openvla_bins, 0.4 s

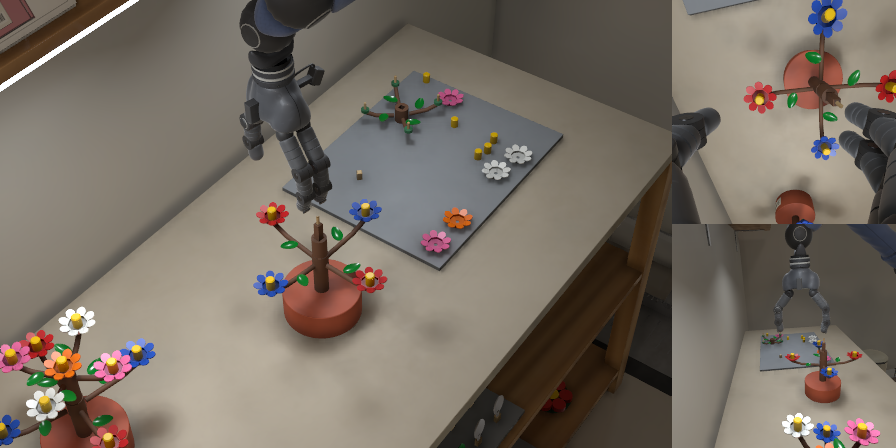R -78 -77 1681, 5 72 69, 62 52 -59, 119, tips 0 -74 177, 15 68 178, -15 68 178. Base. Camera 1390, -3 -70 -71

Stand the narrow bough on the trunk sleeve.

176 88 163 128 120 121 150 128 136 128 128 117 128 128 117 128 128 128 128
